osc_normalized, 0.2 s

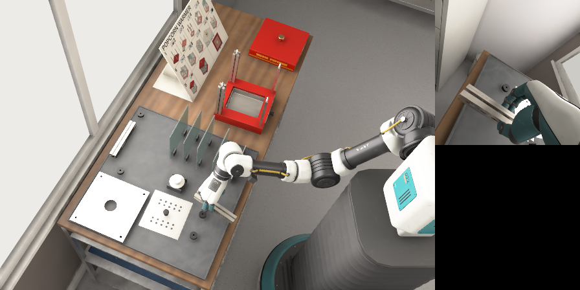R 559 -134 88, 0 0 -100, 58 82 0, 21, tips 15 28 124, 23 64 125, 6 64 125, -10 42 56, -22 42 51. Base. Camera 678 510 1583, -8 -51 -86, -100 3 8

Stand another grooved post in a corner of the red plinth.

[-0.002, 0.003, 0.002, 0.000, 0.000, 0.000, 0.88, 0.000, 0.000, 0.000, 0.000, 0.000, 0.000, 0.000, 0.000, 0.000, 0.000, 0.000, 0.000, 0.000, 0.000, 0.000, -0.140, 0.034, -0.099]
